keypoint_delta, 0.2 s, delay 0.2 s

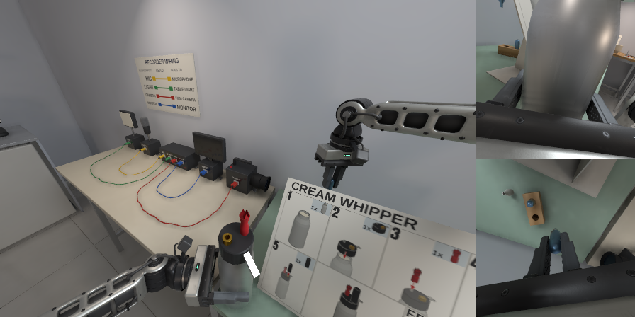R 275 288 383, 0 100 0, -100 0 -5, 16. L 12 419 203, 100 -1 -3, -3 0 -100, 78. Base. Camera 498, 0 47 88, 100 0 0

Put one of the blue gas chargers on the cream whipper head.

R419415483484499496515499501 L500499500501502510500502490 B500500500
